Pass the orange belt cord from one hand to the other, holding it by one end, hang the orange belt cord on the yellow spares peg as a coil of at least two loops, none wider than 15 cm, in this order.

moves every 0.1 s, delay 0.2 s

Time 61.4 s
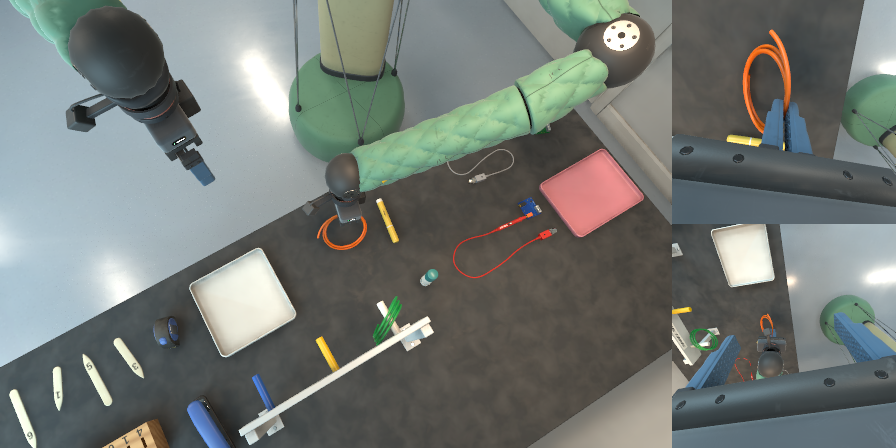C573 R443649324501600501444500583110e366619421 L502752332496600494473505596004e616653375

L494446481492492507500e506482503
L493455472493492507500e499489500
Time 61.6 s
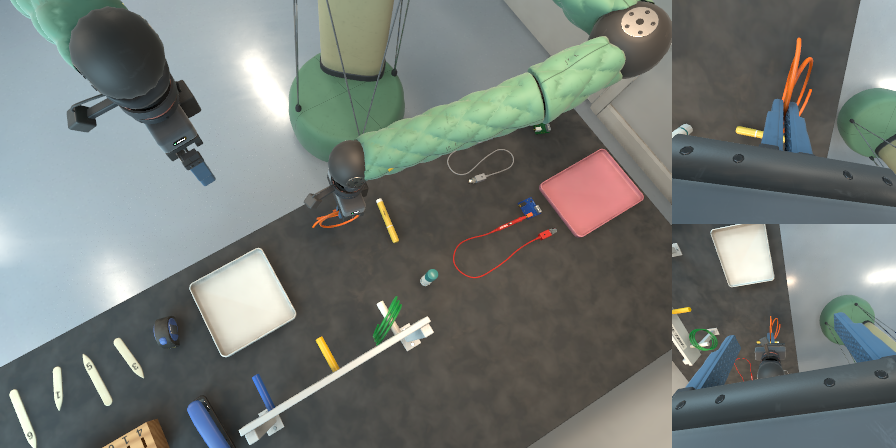C573 R444649324501600501444500583110e366620421 L502741330492599487467509594004e620648377

L490462463494493506500e490493496
L488471457495495505500
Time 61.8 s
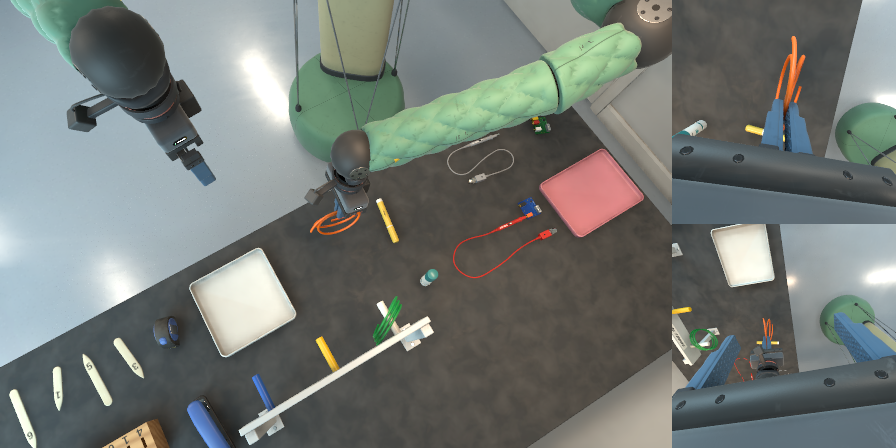C573 R444649324501600501444500583110e366619421 L500730325487597481461513591004e622644378

L487479454495496504500
L487488453496497503500
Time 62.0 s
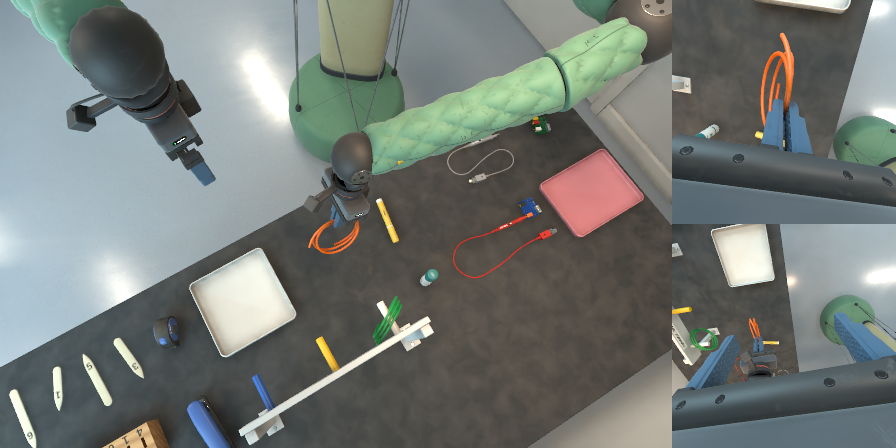C573 R444649324501600501444500583110e366619421 L498723316484596477456514589004e622641378

L486492452497498502500e467508487
L487494451498498502500e463509486
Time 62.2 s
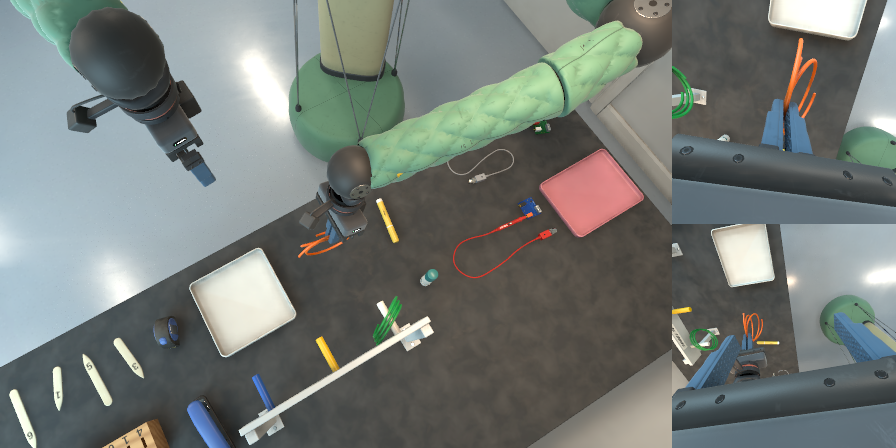C573 R444649323501600501444500583110e366620421 L496719306482595474453515587004e618641376

L487494453497498502500e464510488
L488496457e462513488
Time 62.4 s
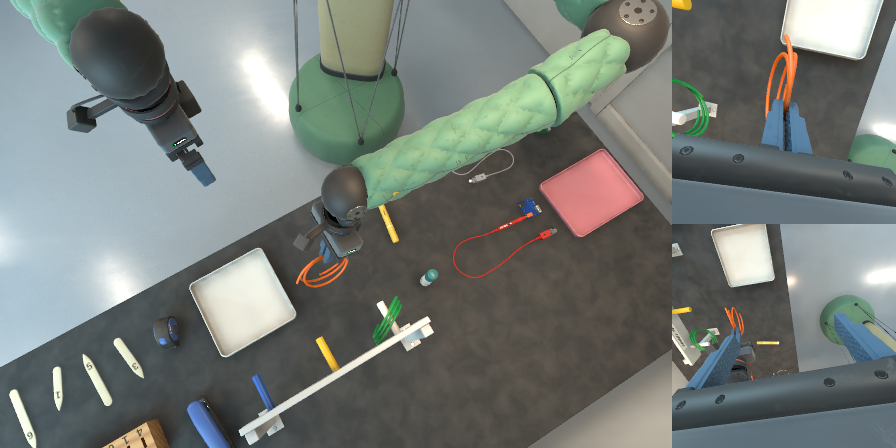C573 R444649323501600501444500583110e366619421 L493718296481594473452516586004e613642374

L489497462498499501500e464513490
L491495467498499502500e467511491
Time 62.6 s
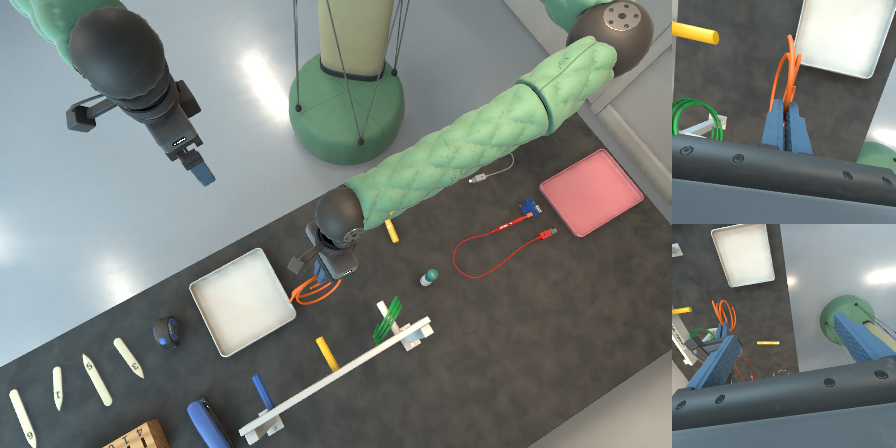C573 R444649324501600501444500583110e366619421 L490718286480594471450516585004e607642372

R501499502 L493498475e471513493
L495497482498499501500e475512494
